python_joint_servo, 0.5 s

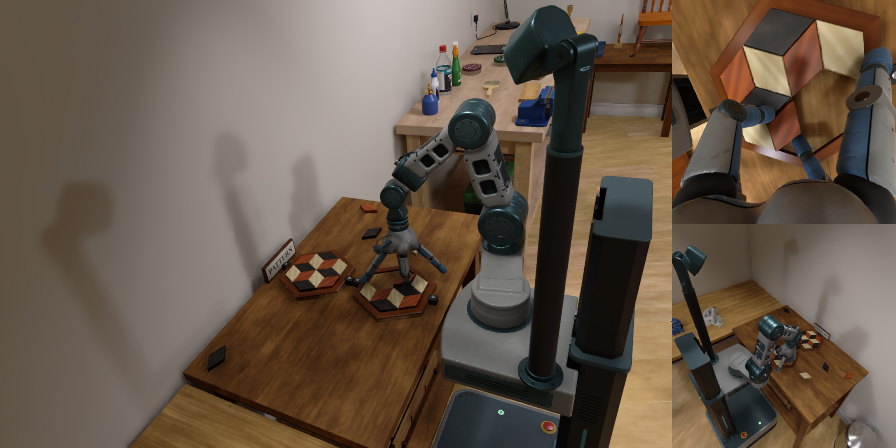R joints 79 -82 9 132 -14 42 72, 349 -86 38, -9 17 -98, 49 -85 -19, 41, tips 0 -30 158, 119 0 143, 0 30 158, -114 0 147. Torso joints 550. Base. Camera -120 911 968, 47 -70 -54, -87 -47 -16
arm.servo_j([1.377, -1.434, 0.162, 2.309, -0.236, 0.740, 1.258])
arm.gripper.move(0.041)
arm.move_thumb(0.000, -0.030, 0.158)
arm.move_index(0.119, 0.000, 0.143)
arm.move_middle(0.000, 0.030, 0.158)
arm.move_ring(-0.114, 0.000, 0.147)
torso.move(0.550)
base.move(0.000, 0.000, 0.000)

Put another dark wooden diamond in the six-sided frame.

arm.servo_j([1.374, -1.420, 0.125, 2.288, -0.249, 0.800, 1.266])
arm.gripper.move(0.062)
arm.move_thumb(0.000, -0.041, 0.157)
arm.move_index(0.123, 0.000, 0.139)
arm.move_middle(0.000, 0.041, 0.158)
arm.move_ring(-0.123, 0.000, 0.140)
